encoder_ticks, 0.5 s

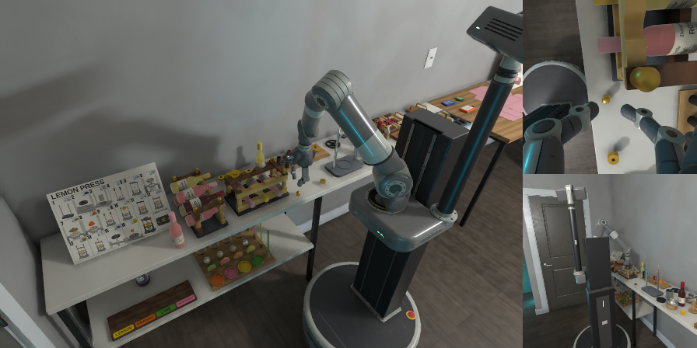R joints 36 35 -52 127 44 47 -44, 151 -424 901, 11 -4 -99, -13 -99 3, 32, tips 0 -29 176, 30 125 157, 0 27 178, -30 123 158. Torso joints 776. Base. Camera 911 565 1906, -39 -68 -62, -86 50 -1
2463,2445,1459,3499,2549,2582,1544,32,0,-29,176,30,125,157,0,27,178,-30,123,158,776,0,0,2048

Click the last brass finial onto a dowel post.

2557,2468,1543,3507,2620,2546,1388,33,0,-29,176,30,124,157,0,27,178,-30,125,156,776,0,0,2048
